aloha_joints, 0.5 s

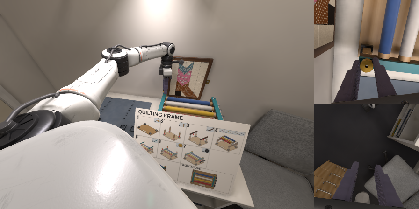R joints 134 78 -101 118 -65 113 -97, 320 -361 323, 0 0 -100, 61 79 0, 34. L joints 98 48 -102 46 98 -89 141, 570 487 161, 0 0 -100, -61 -80 0, 26. Torso joints 393. Base. Head 49 40. Camera 126 64 552, 50 58 -64, 75 -66 0
[1.704, 0.829, -1.784, 0.804, 1.715, -1.556, 2.455, 0.21, 2.339, 1.356, -1.757, 2.063, -1.140, 1.979, -1.698, 0.27, 0.393, 0.000, 0.000, 0.000, 0.851, 0.700]

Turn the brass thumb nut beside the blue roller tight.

[1.693, 0.834, -1.762, 0.807, 1.702, -1.558, 1.402, 0.00, 2.339, 1.356, -1.757, 2.063, -1.140, 1.979, -1.697, 0.27, 0.393, 0.000, 0.000, 0.000, 0.850, 0.700]
